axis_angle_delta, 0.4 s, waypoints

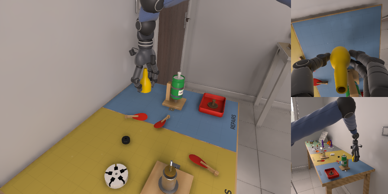R 815 -220 71, 1 -1 -100, -27 -96 0, 50, tips 0 -36 176, 15 36 178, -15 36 178. Base. Camera 535 401 436, 34 -77 -54, -91 -41 1

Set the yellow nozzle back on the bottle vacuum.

position: -3.2 -0.2 11.7; rotation: 0.01 0.01 1.00 14.3; gripper: 3.5; thumb: 0.0 2.8 -0.9; index: 0.0 -2.3 -0.6; middle: 0.0 -2.3 -0.6
base: 0.0 0.0 0.0
